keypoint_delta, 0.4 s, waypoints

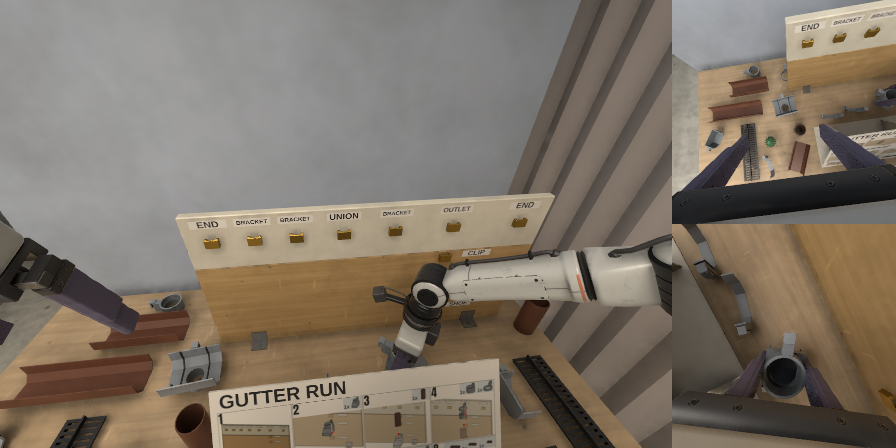R 147 607 355, -9 99 5, 47 0 88, 59. L -312 266 196, -3 94 34, 99 0 11, 128. Base. Camera 657, 0 54 84, 100 0 0

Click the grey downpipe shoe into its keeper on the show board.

R564470526489500543534500472 L500500500 B500500500
